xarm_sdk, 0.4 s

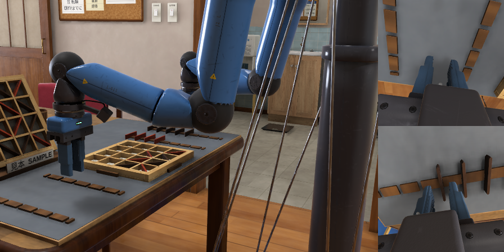R 464 -333 772, 0 0 -100, 100 0 0, 27. L 417 318 802, 0 0 -100, 1 -100 0, 26. Base. Camera -249 1004 1120, 46 -86 -23, -88 -47 1
right.set_servo_cartesian([464.0, -333.4, 772.0, 180.0, 0.1, 89.9])
right.set_gripper_position(242)
left.set_servo_cartesian([416.8, 318.1, 801.8, 180.0, -0.1, 0.4])
left.set_gripper_position(236)
base.move(0.0, 0.0, 0.0)

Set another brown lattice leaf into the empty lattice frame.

right.set_servo_cartesian([465.3, -332.0, 749.6, 180.0, 0.2, 90.0])
left.set_servo_cartesian([416.9, 318.0, 801.8, 180.0, -0.1, 0.4])
base.move(0.2, -0.1, 0.0)
